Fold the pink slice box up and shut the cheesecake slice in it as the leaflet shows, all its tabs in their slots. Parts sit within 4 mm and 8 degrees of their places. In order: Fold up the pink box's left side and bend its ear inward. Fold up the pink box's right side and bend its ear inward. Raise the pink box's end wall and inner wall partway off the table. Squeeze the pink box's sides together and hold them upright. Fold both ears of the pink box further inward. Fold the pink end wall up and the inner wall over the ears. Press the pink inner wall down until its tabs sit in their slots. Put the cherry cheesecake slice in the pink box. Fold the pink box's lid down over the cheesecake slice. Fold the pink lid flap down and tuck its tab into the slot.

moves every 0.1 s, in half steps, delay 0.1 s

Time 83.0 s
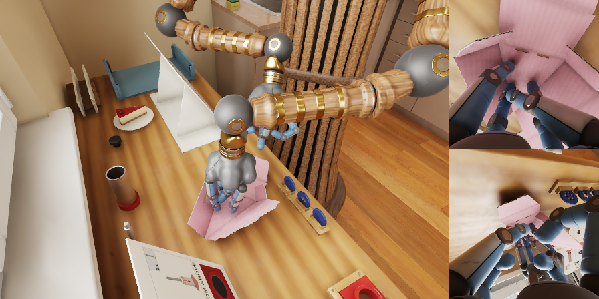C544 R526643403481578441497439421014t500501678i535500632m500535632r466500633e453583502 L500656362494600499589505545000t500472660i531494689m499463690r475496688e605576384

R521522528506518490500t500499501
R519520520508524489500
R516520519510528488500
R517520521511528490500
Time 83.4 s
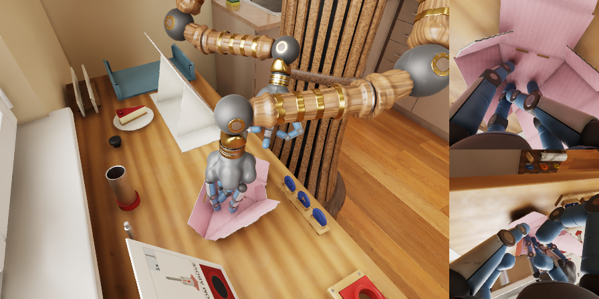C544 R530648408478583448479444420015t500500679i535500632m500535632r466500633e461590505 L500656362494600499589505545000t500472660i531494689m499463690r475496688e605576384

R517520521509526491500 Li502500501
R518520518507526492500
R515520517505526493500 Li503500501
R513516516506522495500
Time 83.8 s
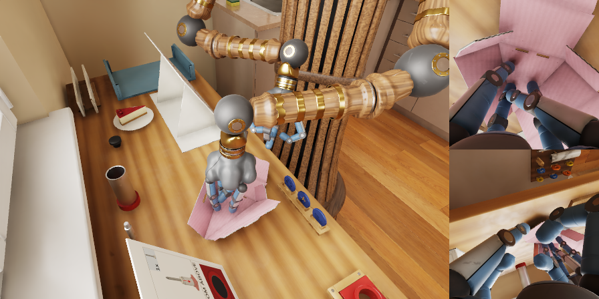C544 R533652412474587458460451423015t500500679i535500632m500535632r466500633e471596508 L500656362494600499589505545000t500472660i531494689m499463690r475496688e605576384

R511512512505516497500
R506506508504510498500 Li504500501
hold
hold
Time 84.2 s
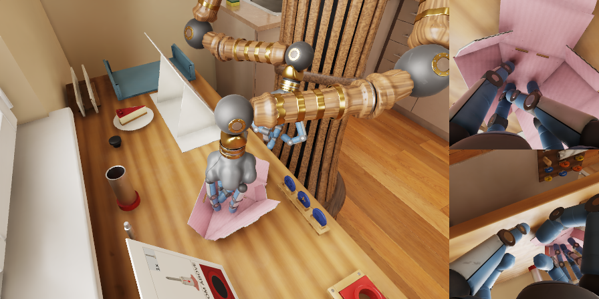C544 R534654414473589462453454425015t500500679i535500632m500535632r466500633e475598508 L500656362494600499589506545000t500472660i531494690m499463690r475496688e605576384

Li504500501
Ri499500501m500499500
Rt500505497i496500513m500496513r504500512 Li505500501
Rt500515492i492502534m500492535r508501535 Li506500501
Rt500519488i500504548m499495548r505502548
Rt500520486i502504540m499505540r494503540
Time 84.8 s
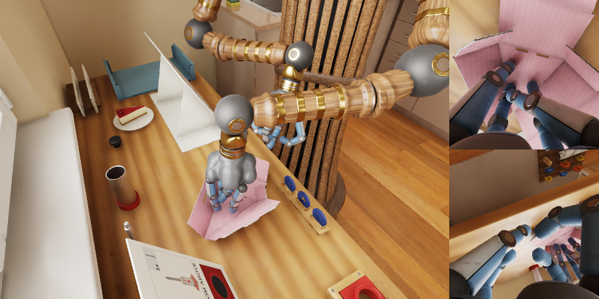C544 R534654414473589462453454425001t500510673i531501659m500531660r470501660e475598508 L500656362494600499589506545000t500472660i531495690m499463690r475496688e605576384

Rt500512491i500503520m499500519r500502519
Rt500509493m500496504r503501505
Rt500505495m500494500r504500500
Rt500503497m500498500r502500500
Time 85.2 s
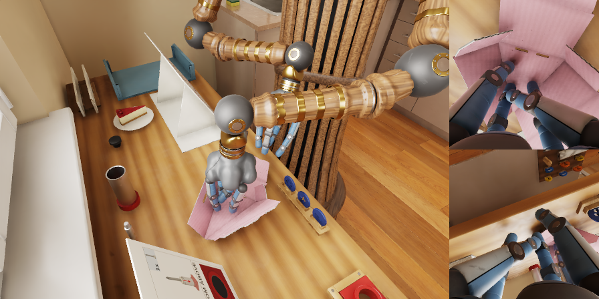C544 R534654414473589462453454425000t500526662i533505690m499534690r467503690e475598508 L500656362494600499589506545000t500472660i532495689m499463690r475496688e605576384

R502500499502500499500t500503497
R499500498510500493500t500502499 L503512501500500500500
R496502497518500487500 L504512500503500501500
R498502496523500484500t500504497 Li506500501
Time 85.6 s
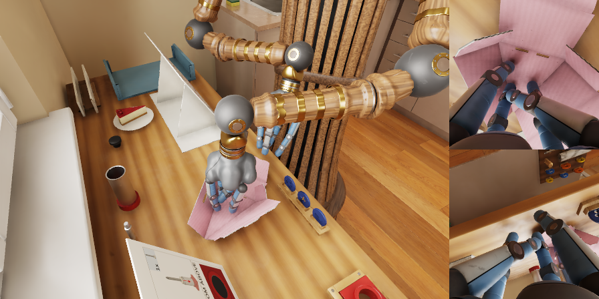C544 R534654414476591467451459423000t500526662i532505689m499535690r468503690e476598508 L500656362494600500589506545000t500472660i532495690m499463690r476496688e606576384

R498500496525500483500t500502498 Lr490500501
R498500496524500481500 Lr489501502
R496502496524500481500t500501499 Lr488501502
R497502495525500483500t500503497 Lr487501501
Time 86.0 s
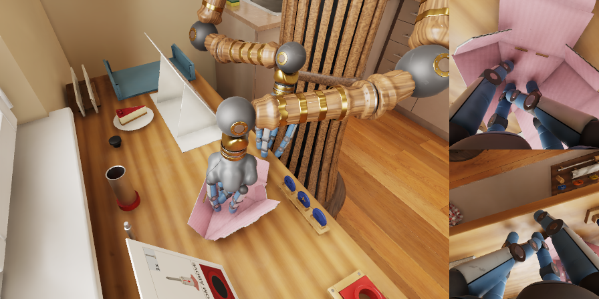C544 R534655413491599486447484417000t500526662i532505689m499535690r468503690e482601508 L500656362493600500589506545000t500472660i533495689m499463690r476496688e606576384

R497502495523500484500 Li504500501r486501501
R496500491513500491500 Lr485501501
R492500488t500502498 Li501500500
R495500489500500500500 L504512503r485501503
